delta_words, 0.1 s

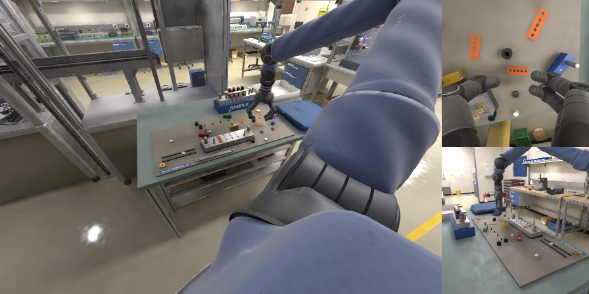R 237 522 785, 0 100 -1, 100 0 4, 54, tips 0 -39 163, 15 37 165, -15 38 165. Base. Head -48 44. Camera 586, 0 70 72, 100 0 0

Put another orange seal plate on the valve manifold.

R right 6 down 3 away 4 ccw 2 close 1t500500500i500500500m500500499 B500500500 E500500
